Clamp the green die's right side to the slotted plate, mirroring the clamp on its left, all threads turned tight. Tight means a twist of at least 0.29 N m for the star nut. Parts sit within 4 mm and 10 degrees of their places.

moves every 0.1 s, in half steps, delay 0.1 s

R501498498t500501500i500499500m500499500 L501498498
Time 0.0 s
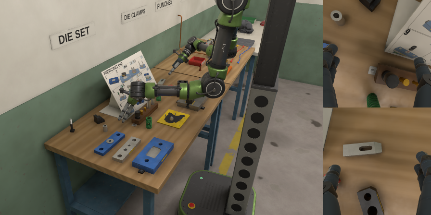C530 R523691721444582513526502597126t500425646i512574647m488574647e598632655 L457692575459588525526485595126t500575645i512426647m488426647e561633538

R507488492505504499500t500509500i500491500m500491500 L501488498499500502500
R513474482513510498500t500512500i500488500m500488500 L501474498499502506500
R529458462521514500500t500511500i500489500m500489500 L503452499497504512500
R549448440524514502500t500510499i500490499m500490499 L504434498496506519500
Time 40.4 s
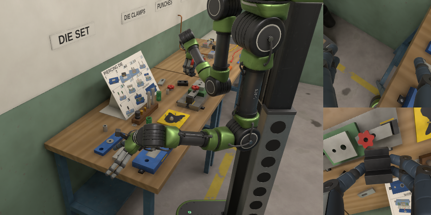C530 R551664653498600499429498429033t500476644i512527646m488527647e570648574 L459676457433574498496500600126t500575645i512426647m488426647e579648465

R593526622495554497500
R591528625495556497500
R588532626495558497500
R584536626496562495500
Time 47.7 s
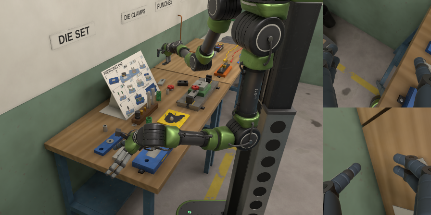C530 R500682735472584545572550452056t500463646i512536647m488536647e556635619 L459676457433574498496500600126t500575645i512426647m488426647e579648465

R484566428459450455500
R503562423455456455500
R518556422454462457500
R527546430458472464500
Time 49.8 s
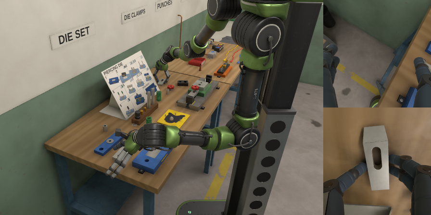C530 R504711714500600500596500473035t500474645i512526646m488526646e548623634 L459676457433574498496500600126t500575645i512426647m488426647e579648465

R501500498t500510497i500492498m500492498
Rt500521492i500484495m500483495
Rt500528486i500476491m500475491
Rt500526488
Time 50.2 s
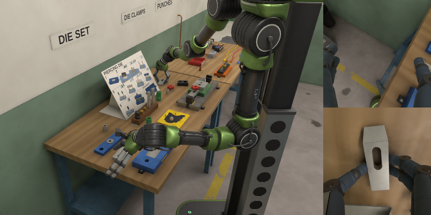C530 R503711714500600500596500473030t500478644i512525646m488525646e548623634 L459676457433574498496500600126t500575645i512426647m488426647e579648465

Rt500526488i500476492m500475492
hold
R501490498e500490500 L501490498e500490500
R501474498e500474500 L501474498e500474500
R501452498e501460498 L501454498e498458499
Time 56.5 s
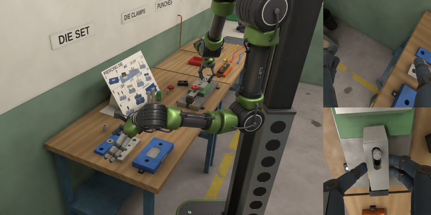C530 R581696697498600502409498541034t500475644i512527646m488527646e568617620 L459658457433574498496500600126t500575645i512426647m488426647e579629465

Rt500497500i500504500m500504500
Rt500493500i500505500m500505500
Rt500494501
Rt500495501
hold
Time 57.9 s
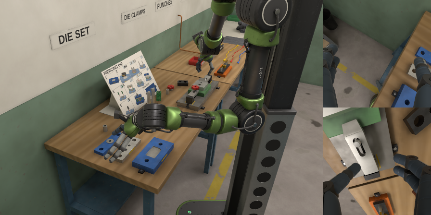C530 R573685707499599512428491569057t500462645i512536646m488536646e566610631 L459658457433574498496500600126t500575645i512426647m488426647e579629465

R398496544504580514500
R392500514501582514500
R390504489498582515500
R393508465496580514500
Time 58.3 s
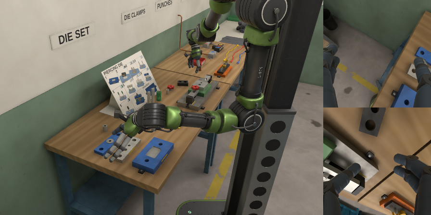C530 R555685715498599515471486594057t500462645i512537646m488536646e561600642 L459658457433574498496500600126t500575645i512426647m488426647e579629465

R395510450495580513500
R400514432493580512500
R408518420490580513500
R417522412489580510500
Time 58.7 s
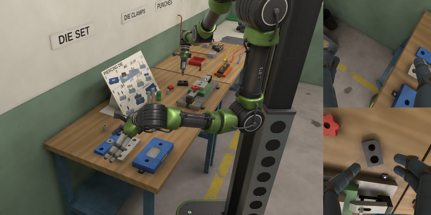C530 R536688706498599512520489597057t500462645i512537646m488537646e557607633 L459658457433574498496500600126t500575645i512426647m488426647e579629465

R428524409489580507500
R441530415488580505500
R456532425486578504500
R472532449487566502500
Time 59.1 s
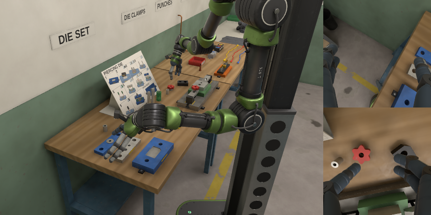C530 R523693691499600506564496577057t500462645i512537646m488537646e557617618 L459658457433574498496500600126t500575645i512426647m488426647e579629465

R485528470490552501500
R495518488496532500500
hold
hold
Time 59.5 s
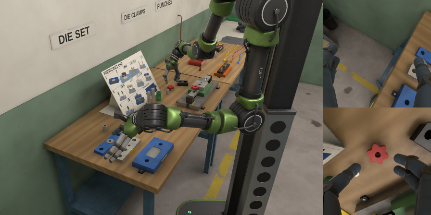C530 R520697685500600500584500555057t500462645i512537646m488537646e558619615 L459658457433574498496500600126t500575645i512426647m488426647e579629465

hold
R502512497t500504500i500496500m500496500
R503526499t500507499i500495500m500495500
R503538499500498500500t500503500i500497500m500497500
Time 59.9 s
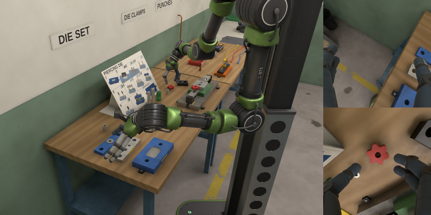C530 R520699685500600500584500554054t500464645i512535646m488535646e558619615 L459658457433574498496500600126t500575645i512426647m488426647e579629465

R503540499t500508499i500494500m500494500
R502538497t500499500i500499500m500499500
R501530498500500500500t500503500i500497500m500497500
R501518498t500504501i500490500m500495500
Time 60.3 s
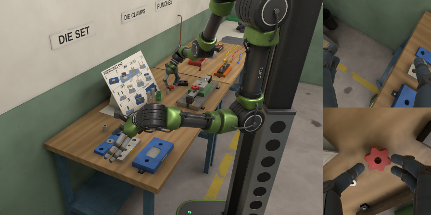C530 R520706685500600500584500555045t500469645i512531646m488531646e557617619 L459658457433574498496500600126t500575645i512426647m488426647e579629465

R501508498t500509500
R503502499t500504500i500501500m500495500
Rt500499500m500495500
Rt500499500m500495500
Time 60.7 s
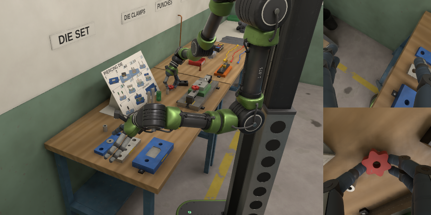C530 R520708685500600500584500555035t500474645i512527647m488526646e557616620 L459658457433574498496500600126t500575645i512426647m488426647e579629465

Rt500505499i500495499m500497499
Rt500517495i500485497m500490497
Rt500519493i500484496m500489496
Rt500518493i500483495m500489496
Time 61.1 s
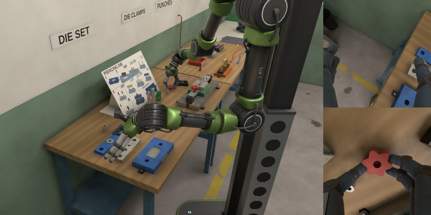C530 R520708686500600500584500555029t500477644i512527646m488520645e557616620 L459658457433574498496500600126t500575645i512426647m488426647e579629465

Ri500481495m500491497
Rt500516494i500480494m500490497
R501494498
R501476498500498500500
R501452498500496500500
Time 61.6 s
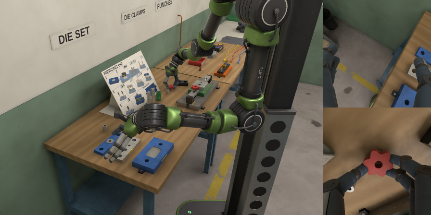C530 R520708686500600500584500555027t500478644i512527646m488519645e557616619 L459658457433574498496500600126t500575645i512426647m488426647e579629465

R503422499500494500500
R502400501t500518494i500479494m500489497
R503390499t500520492i500477493m500487496
R504392498500502500500
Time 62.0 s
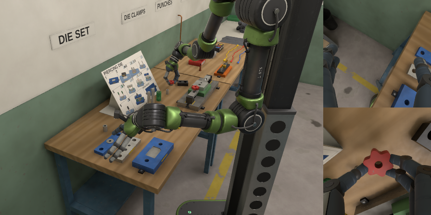C530 R520694686500600500582500557027t500478644i512527646m488519645e558619614 L459658457433574498496500600126t500575645i512426647m488426647e579629465

R503412495500504500500m500488496
R503434495500504500500t500519493i500478493m500489496
R503464495
R501482498
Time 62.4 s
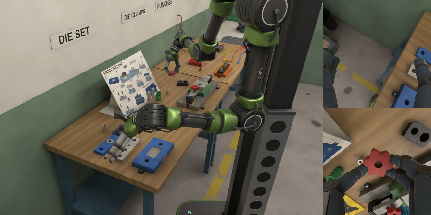C530 R520680685500600501583500555027t500478644i512526646m488519645e559620612 L459658457433574498496500600126t500575645i512426647m488426647e579629465

hold
hold
Rt500518494i500479494m500490497
B500500499
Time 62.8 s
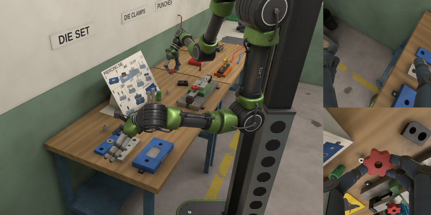C530 R520679685500600500583500555027t500478644i512526646m488519645e559620612 L459658457433574498496500600126t500575645i512426647m488426647e579629465

B498503491
B496507476
Rt500517494i500480493m500491497 B494513459
B492517446
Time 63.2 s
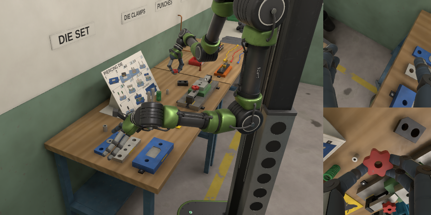C530 R532679688501600500587499550027t500478644i512526647m488519645e567620611 L456658464433574502503500600126t500575645i512426647m488426647e577629464

B491520437
B490521433
B491521434
B491518440
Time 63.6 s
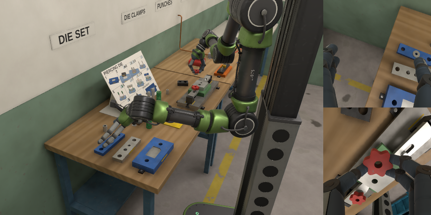C530 R571678686500600500595500532027t500478644i512526646m488519645e589620605 L453657481435574515522500597126t500575645i512426647m488426647e570629459

B493515450
R500500500 B495511464
B498506481
hold
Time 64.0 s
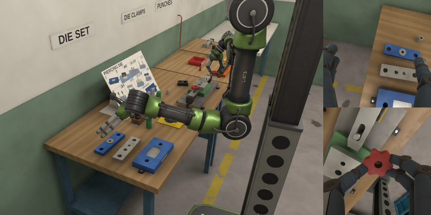C530 R592678683500600500598500521027t500478644i512526646m488519645e601620600 L452657492437574522533500594126t500575645i512426647m488426647e566629456

hold
hold
Rt500516495m500492498
hold
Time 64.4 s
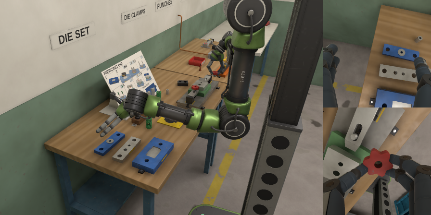C530 R592679683500600500598500521027t500478644i512526646m488519645e601620601 L451658493437574522533500594126t500575645i512426647m488426647e566629457

hold
hold
Rm500493498
Rt500516495i500481494
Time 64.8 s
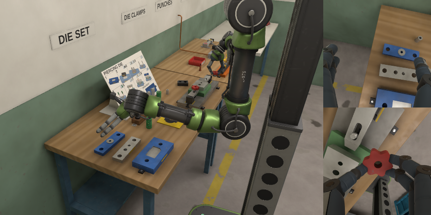C530 R592679683500600500598500521027t500478644i512526646m488519645e601620600 L451658493437574522533500594126t500575645i512426647m488426647e566629457

Rt500515495
Rm500494498
hold
R498496499500490500500
R492496502500476500500
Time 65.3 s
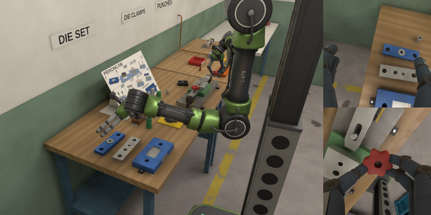C530 R592679683500600500598500521027t500477645i512526646m488519645e601620601 L451658493437574522533500594126t500575645i512426647m488426647e566629457

R477502512500460500500
R459510522500446500500
R448512530500438500500t500514495i500482494
R443514529500434500500
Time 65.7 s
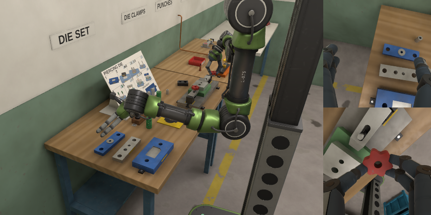C530 R587680686500600500589499545027t500477645i512526646m488519645e599616609 L451658493437574522533500594126t500575645i512426647m488426647e566629457

R453514521499442502500
R469514510499452502500
R486510501499470502500
R495504497500484500500
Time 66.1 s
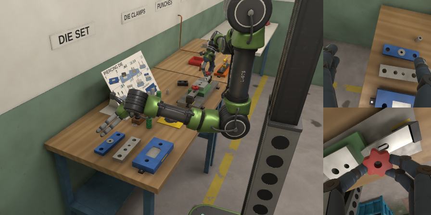C530 R579683690500600500569500573028t500477645i512526646m488519645e595609618 L451658493437574522533500594126t500575645i512426647m488426647e566629457

hold
hold
hold
R502506501504500500500
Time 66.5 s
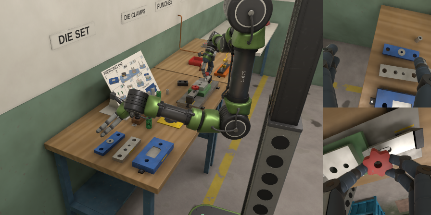C530 R579684690500600500565500576028t500477645i512526646m488519645e594609619 L452658493437574522533500594126t500575645i512426647m488426647e566629457

R502514501509500501500
R503520499
R501516498505500499500
R501508498
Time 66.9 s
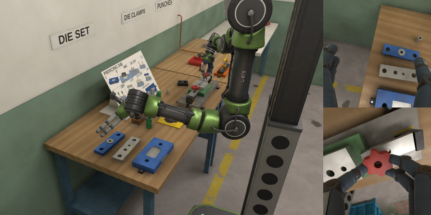C530 R579687690500600503565498576028t500477645i512526646m488519645e594610618 L451658493437574522533500594126t500575645i512426647m488426647e566629457

R501502498501508498500
R499500497500546500500
R498498496500590500500
R494498494501620503500
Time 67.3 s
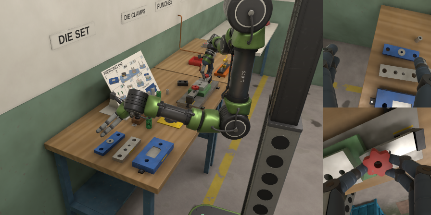C530 R578688691502600504576496565027t500478644i512526646m488519645e595612614 L451658493437574522533500594126t500575645i512426647m488426647e566629457

R493498496501630503500i500481493
R492498498502632501500
R491498499500634500500
R493498500502634501500
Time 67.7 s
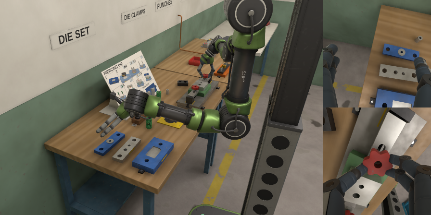C530 R577688691504600501600496491027t500477644i512526646m488519645e596620601 L452658493437574522533500594126t500575645i512426647m488426647e566629457

R495498501502626501500t500515495i500480493
R497496501502588501500t500516495
R498494499502544501500
R501492498
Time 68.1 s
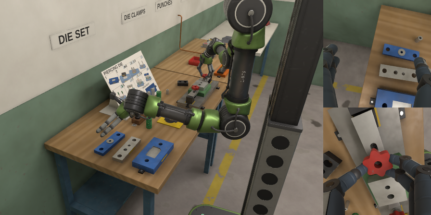C530 R576688691503600499573497431027t500477644i512526646m488519645e595623594 L451658493437574522533500594126t500575645i512426647m488426647e566629457

R501490498
hold
hold
Rt500515495i500481493m500495499
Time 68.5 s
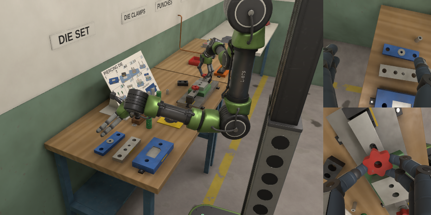C530 R576687691503600499571497429028t500477645i512526646m488519646e595623593 L451658493437574522533500594126t500575645i512426647m488426647e566629457

R500492496
hold
Rt500511497i500486496m500496499
R501496498t500504499i500495499m500499500
R502500497t500499500i500501500m500501500
R508498491502500504500t500498500i500502500m500502500
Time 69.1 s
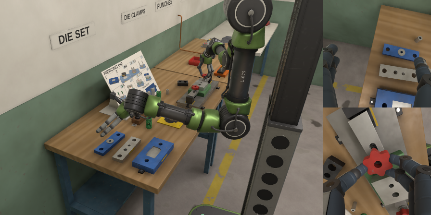C530 R576687691503600499571497429029t500476645i512527646m488519646e595623593 L451658493437574522533500594126t500575645i512426647m488426647e566629457

R516496489502498508500t500497500i500503500m500504500
R529496498502486508500t500496500i500504500m500505500
R540496512501472503500t500487500i500512500m500518500
R549498515500470500500t500484500m500522500
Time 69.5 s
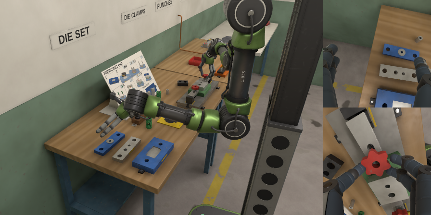C530 R580687691499600500576501435044t500468646i512532647m488526646e596623593 L451658492437574522533500594126t500575645i512426647m488426647e566629457

R552500510500476500500t500486499i500506500
R553500496500486500500t500491499i500502500m500506500
R550500483m500499500
R541500470t500499500
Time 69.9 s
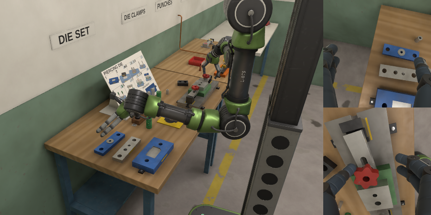C530 R589687692500600501583501444072t500451645i512539647m488541646e599622596 L452658493437574522533500594126t500575645i512426647m488426647e566629457

R529500462t500504500
R516498461t500506501
R506500455t500509501
R494500455t500510501
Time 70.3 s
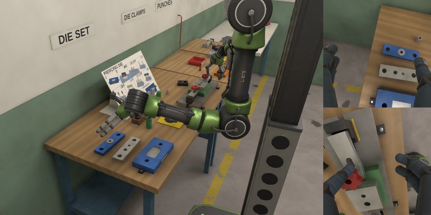C530 R593687686500600501582501443067t500455645i512539647m488539646e600624590 L452658493437574522533500594126t500575645i512426647m488426647e566629457

R481500457t500508500
R471500467
R464500474
R460500488t500498500
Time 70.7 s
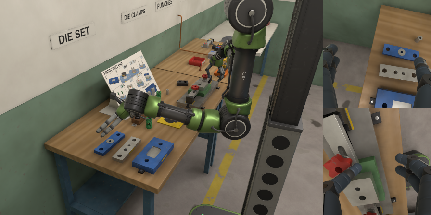C530 R589687680500600501583501443056t500466645i512539647m488539646e599626584 L451658492437574522533500594126t500575645i512426647m488426647e566629457

R459500499t500496500
R462500513t500494501
R466500522t500493501
R476500530t500493501
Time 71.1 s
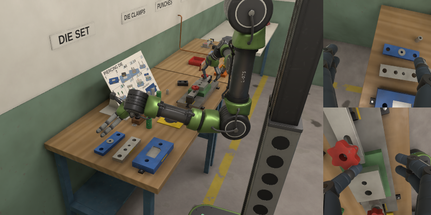C530 R583687681500600500583500444055t500467645i512539647m488539646e597626585 L451658492437574522533500594126t500575645i512426647m488426647e566629457

R486500540t500490501
R498500543t500491500
R508500542
R521498535
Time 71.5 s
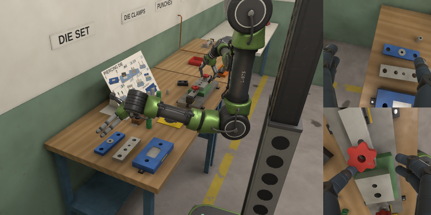C530 R581688688500600500583500444065t500457646i512539647m488539646e597624592 L451658493437574522533500594126t500575645i512426647m488426647e566629457

R530496527
R537496517t500501500
R540498507t500503500
R540498495t500506500
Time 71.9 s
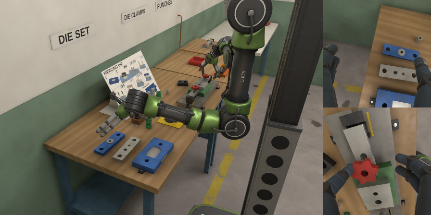C530 R586688692500600500583500444069t500453645i512539647m488539646e599622596 L451658493437574522533500594126t500575645i512426647m488426647e566629457

R538498483t500508500
R532498473t500509500
R525500466t500509500
R514500471t500510500
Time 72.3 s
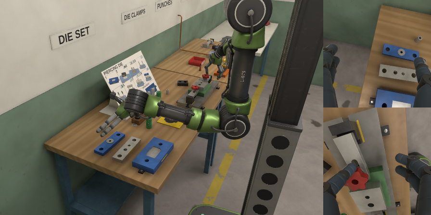C530 R592688689500600501583501444065t500457646i512539647m488539646e600624593 L452658493437574522533500594126t500575645i512426647m488426647e566629457

R507500481
Rt500505500
hold
Rt500501500
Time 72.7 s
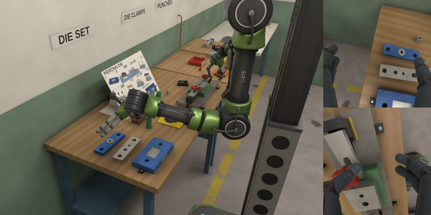C530 R593688687500600500583501444058t500464646i512539647m488539646e600624591 L451658493437574522533500594126t500575645i512426647m488426647e566629457

R499500495t500499500
R498498483t500498500
R497498470t500497500
R487500462t500496500
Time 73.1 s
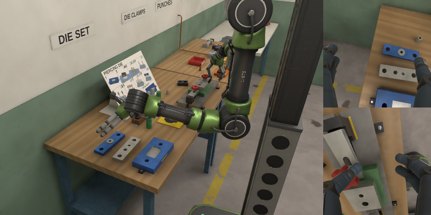C530 R593688685500600500583500444057t500464645i512539647m488539646e600625589 L452658493437574522533500594126t500575645i512426647m488426647e566629457

R479498465t500495500
R471498471t500495500
R464498482t500494500
R460500493t500493500
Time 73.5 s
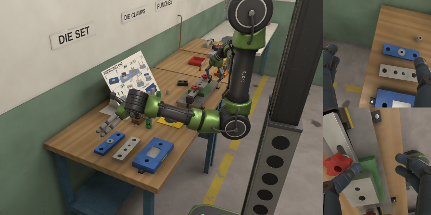C530 R589688680500600500583500444058t500464645i512539647m488539646e599626584 L452657492437574522533500594126t500575645i512426647m488426647e566629457

R459500504t500492500
R465500516t500492500
R470498527
R482498536t500493500
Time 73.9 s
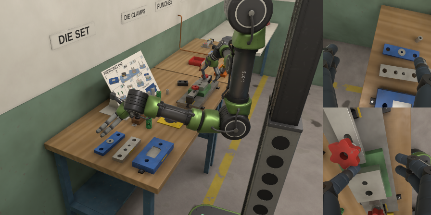C530 R582688681500600500583500444062t500460645i512539647m488539646e597626586 L451658492437574522533500594126t500575645i512426647m488426647e566629457

R490498541
R504498541
R514498536
R525498529t500499501
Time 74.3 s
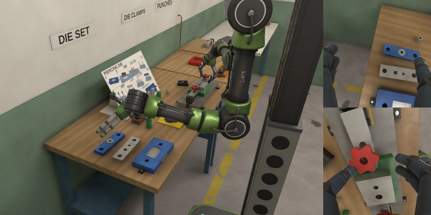C530 R581688688500600500583500444066t500456645i512539647m488539646e597624593 L451658493437574522533500594126t500575645i512426647m488426647e566629457

R531496523t500501501
R537498512t500503501
R540498503t500505500
R541500489t500507500
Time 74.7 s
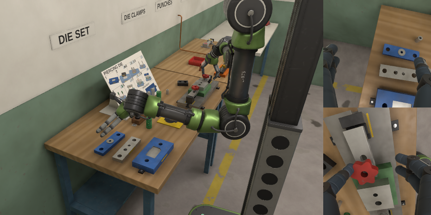C530 R587688692500600500583500444069t500453646i512539647m488539646e599622596 L451658493437574522533500594126t500575645i512426647m488426647e566629457

R538500478t500508500
R530500469t500508500
R519500460t500509499
R508500454t500509499
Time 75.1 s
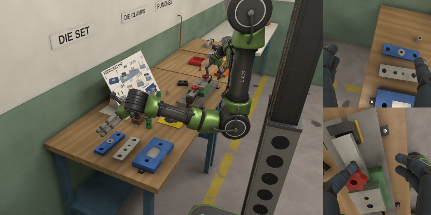C530 R592688689500600501582501443063t500458646i512539647m488539646e600624592 L452658493437574522533500594126t500575645i512426647m488426647e566629457

R498500452
R487500460
R476500465
R469500475t500499500
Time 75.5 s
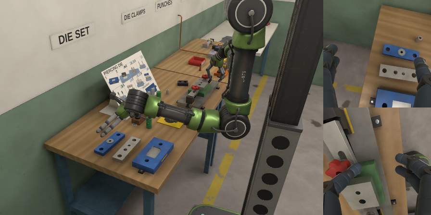C530 R591688682500600501583500444057t500465645i512539647m488539646e599626586 L451658493437574522533500594126t500575645i512426647m488426647e566629457

R465498484
R463498497t500495501
R463498508t500493501
R466500519t500492501
